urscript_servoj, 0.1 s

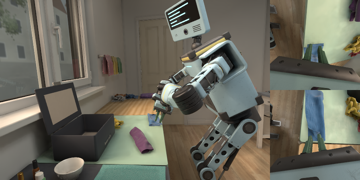R joints 70 57 -74 131 47 -50 140, 397 -122 48, 32 54 -78, 82 25 51, 18. L joints 83 48 -87 136 38 -78 -4, 383 132 47, 36 -20 -91, 93 -1 37, 20. Torso joints 409. Base. Camera 396 1146 389, 12 -98 -14, -99 -12 -5
servoj([1.2173, 1.0019, -1.2884, 2.2905, 0.8219, -0.8662, 2.4520]) # right
rq_move(214) # right
servoj([1.4541, 0.8419, -1.5186, 2.3745, 0.6700, -1.3567, -0.0636]) # left
rq_move(209) # left
set_torso([0.409])
set_base([0.000, 0.000, 0.0000])

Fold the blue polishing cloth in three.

servoj([1.2806, 1.0135, -1.2896, 2.3004, 0.9332, -0.9319, 2.3934]) # right
rq_move(205) # right
servoj([1.5004, 0.8502, -1.4853, 2.3573, 0.8181, -1.3731, -0.1032]) # left
